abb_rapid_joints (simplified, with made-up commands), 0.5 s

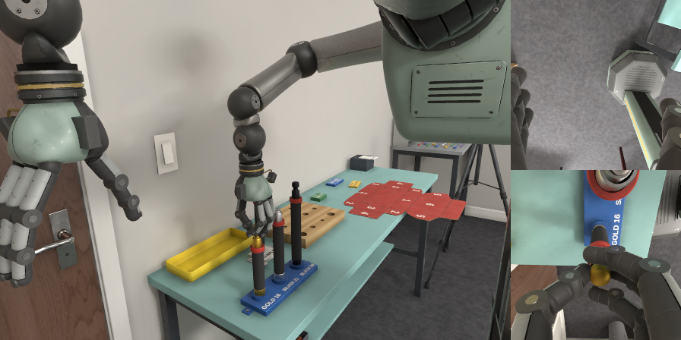R joints 85 15 -110 100 -70 -8 -2, 445 -39 165, -1 -1 -100, -100 7 1, 12, tips 0 -12 145, 23 -2 139, 0 18 145, -23 -2 139. L joints 146 73 -144 121 -84 12 -138, 407 420 368, 0 0 -100, 0 -100 0, 126, tips 0 76 145, 23 -74 147, 0 -74 147, -23 -74 147. Torso joints 937. Base. Camera 60 624 524, 48 -84 -26, -87 -48 -4
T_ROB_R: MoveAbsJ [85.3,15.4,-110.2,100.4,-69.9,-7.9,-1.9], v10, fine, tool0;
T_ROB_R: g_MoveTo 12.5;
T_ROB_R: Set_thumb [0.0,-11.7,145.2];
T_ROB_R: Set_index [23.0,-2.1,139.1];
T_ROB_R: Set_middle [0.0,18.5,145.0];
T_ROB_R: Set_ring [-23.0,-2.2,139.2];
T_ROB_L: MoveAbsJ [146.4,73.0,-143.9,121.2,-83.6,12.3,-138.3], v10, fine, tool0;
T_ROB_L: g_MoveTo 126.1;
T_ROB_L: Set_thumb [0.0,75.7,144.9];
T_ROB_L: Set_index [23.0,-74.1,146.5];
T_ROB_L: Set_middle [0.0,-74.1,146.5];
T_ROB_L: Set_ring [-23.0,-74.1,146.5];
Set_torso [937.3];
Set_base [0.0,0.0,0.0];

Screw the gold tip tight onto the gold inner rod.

T_ROB_R: MoveAbsJ [84.5,15.9,-109.1,100.4,-70.9,-8.8,5.7], v10, fine, tool0;
T_ROB_R: g_MoveTo 0.0;
T_ROB_R: Set_thumb [0.0,9.0,134.6];
T_ROB_R: Set_index [23.0,-2.4,138.9];
T_ROB_R: Set_middle [0.0,-6.1,134.0];
T_ROB_R: Set_ring [-23.0,-2.5,139.0];
Set_base [0.0,0.1,0.0];
